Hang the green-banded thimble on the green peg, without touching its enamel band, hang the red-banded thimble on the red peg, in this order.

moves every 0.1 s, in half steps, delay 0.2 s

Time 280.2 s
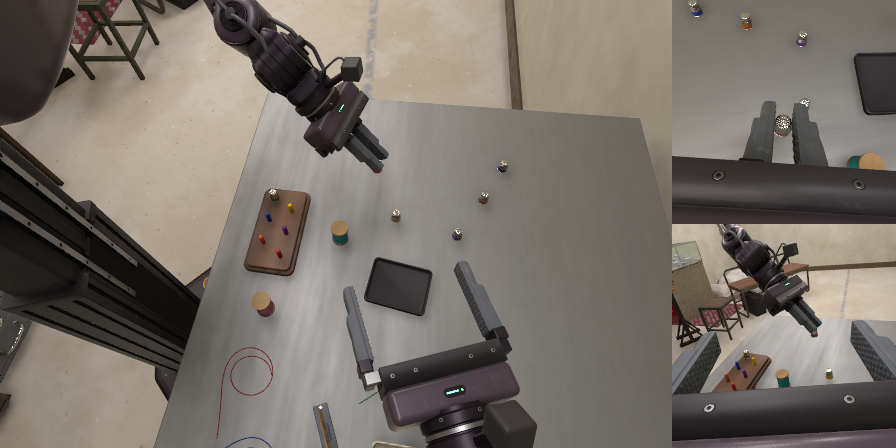C561 R513600286477507597597506523110e480524205 L508636347564569467454500411013e423558430

L415504438500528500500
L417506439500528500500
L417510439498526499500
L420516442498524499500
L431520452500518500500
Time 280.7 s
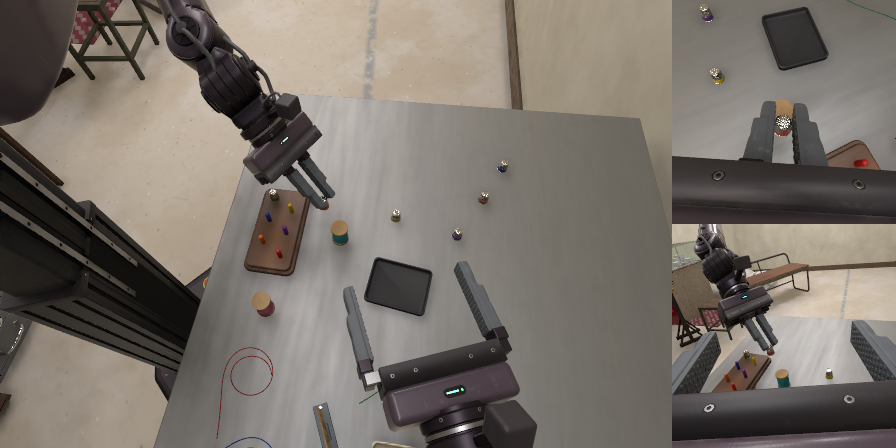C561 R513600286477507597597506523110e480524205 L485637329553569451433500426013e420559428

L443522461500512500500
L461518473
L478512484
L489506495
hold
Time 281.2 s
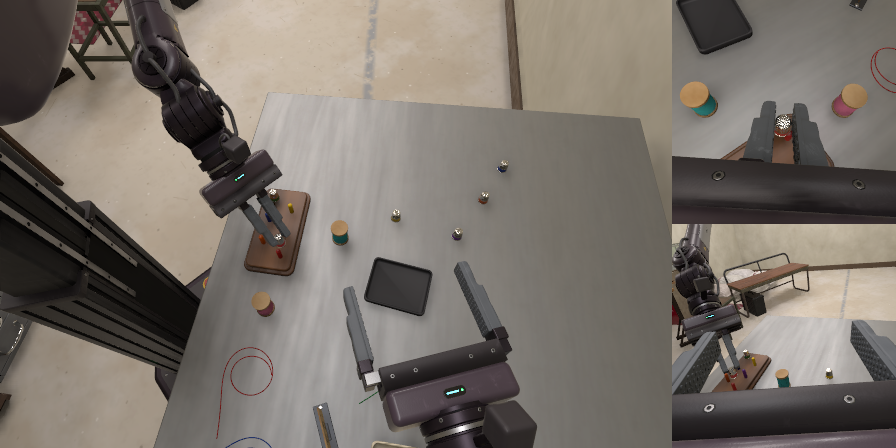C561 R513600286477507597597506523110e480524205 L470642318547569445424500435013e418564423

hold
hold
L499506502
L499514502
L497518501
L497522503
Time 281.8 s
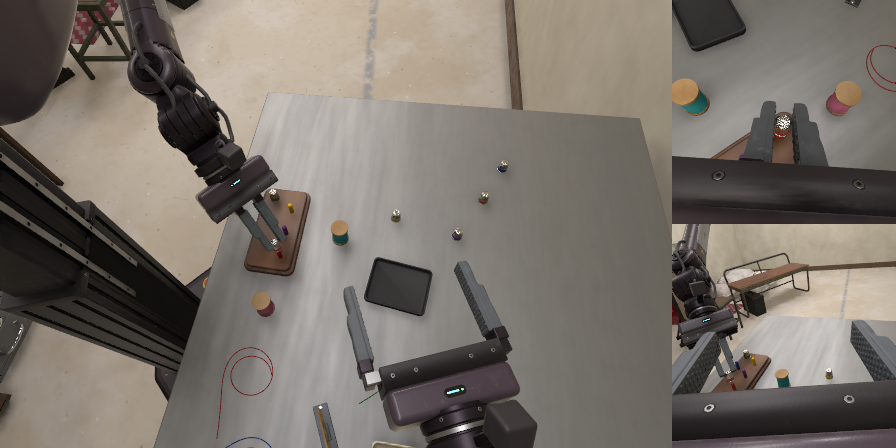C561 R513600286477507597597506523110e480524205 L470644317547569445424500435013e418564423

L497524503
L497522501
L497516501
L497510501
hold
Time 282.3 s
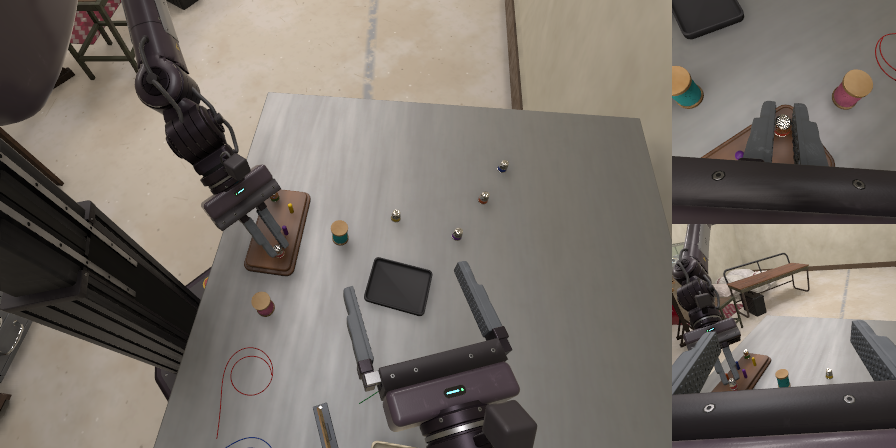C561 R513600286477507597597506523110e480524205 L470650317547569445424500435013e418566420

hold
L499500502
hold
L499500502500500500522
L497498501
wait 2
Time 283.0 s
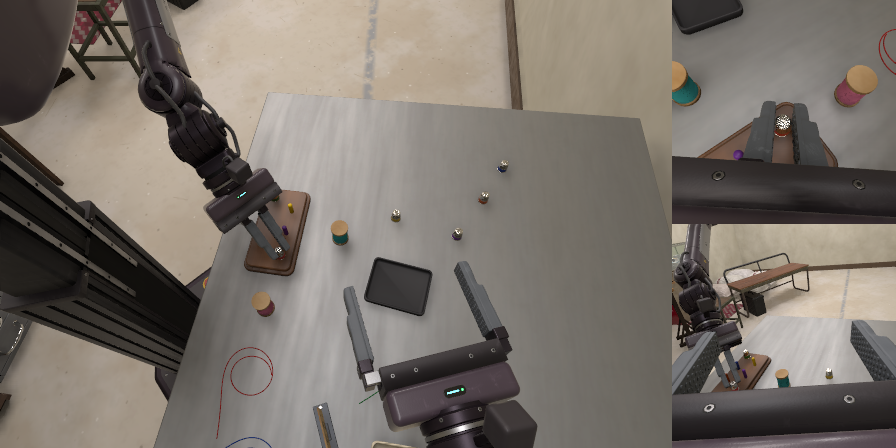C561 R513600286477507597597506523110e480524205 L470651318547569445424500435013e418566420

hold
hold
hold
L496492505
L492484508
L489470511
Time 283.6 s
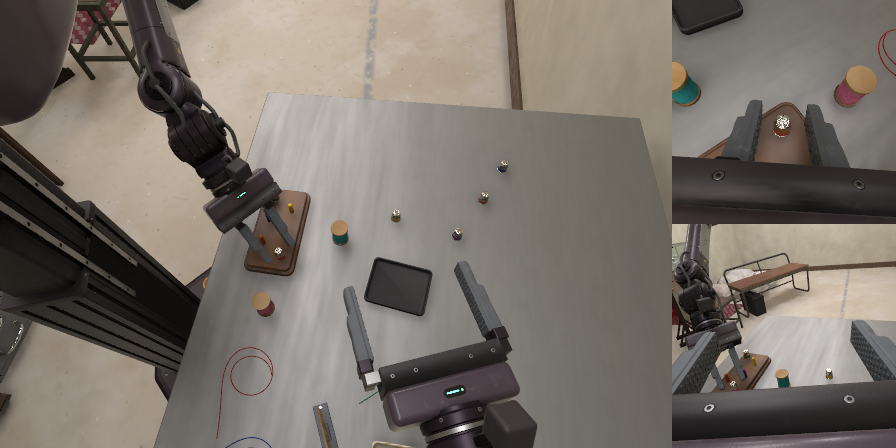C561 R513600286477507597597506523110e480524205 L470651318547569445424500435035e418566420

L486454513
L483438519
L483426521
L483420521
L481422518
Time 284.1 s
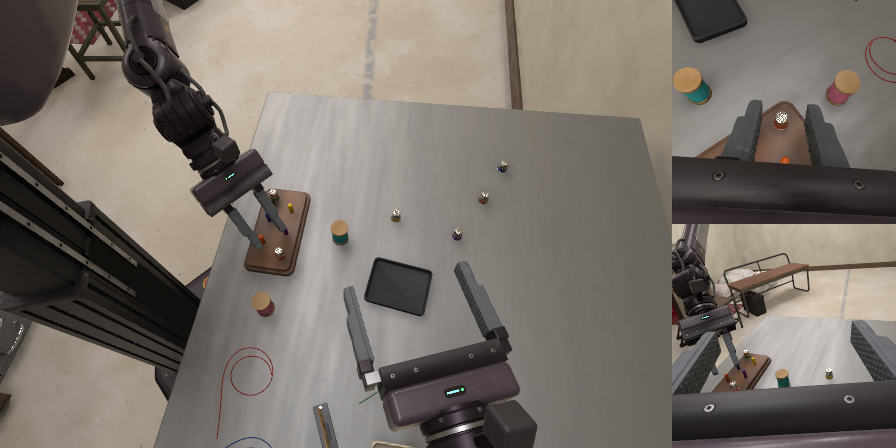C561 R513600286477507597597506523110e480524205 L466639321547569445424500435035e415559429

L485434515
L488446512
L492464510
L493478506
hold
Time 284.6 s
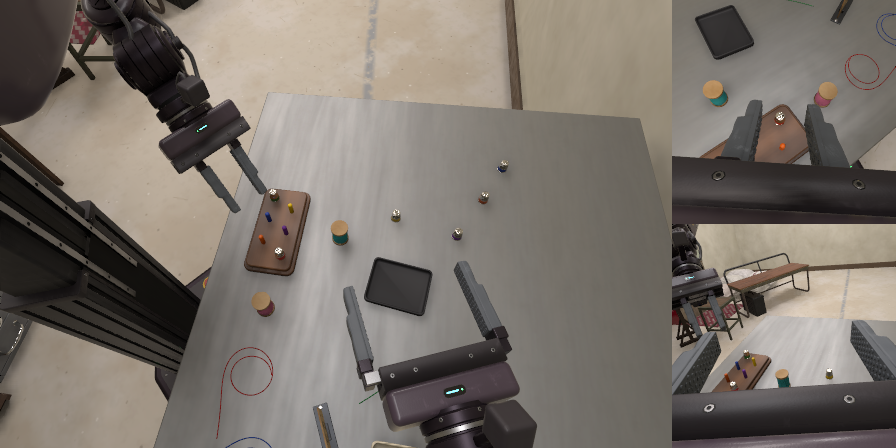C561 R513600286477507597597506523110e480524205 L463620326547569445424500435035e412550436

L497498501
hold
hold
hold
hold
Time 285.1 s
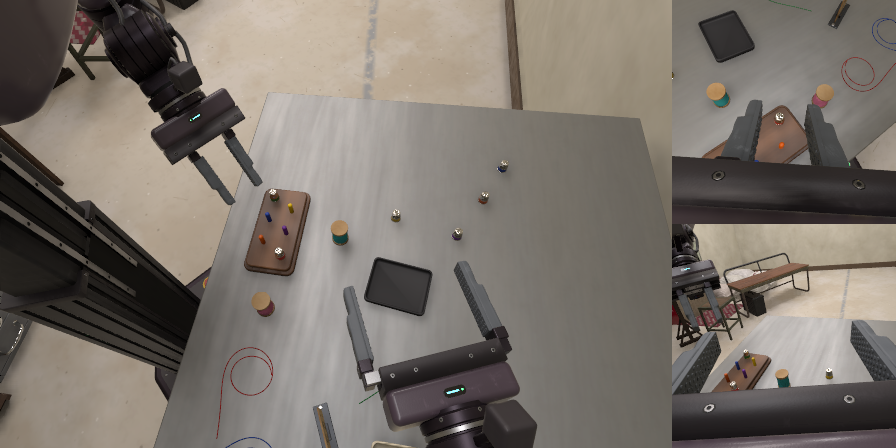C561 R513600286477507597597506523110e480524205 L462619326547569445424500435035e412550436

hold
hold
hold
hold
hold
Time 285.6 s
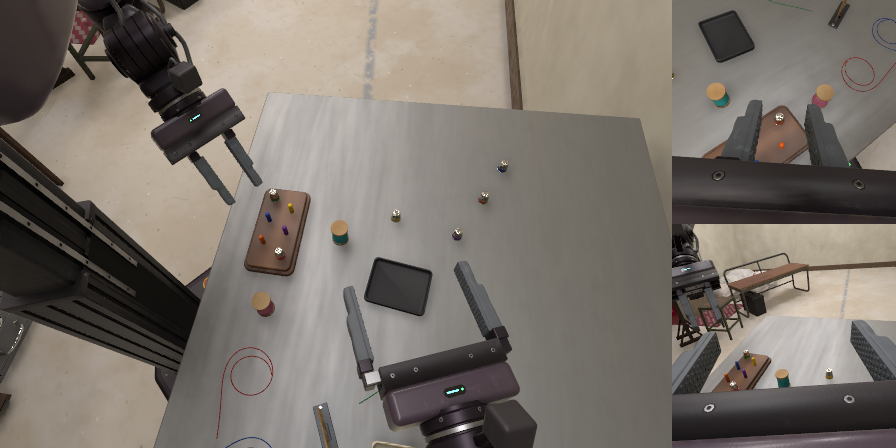C561 R513600286477507597597506523110e480524205 L462619326547569445424500435035e412550436

done
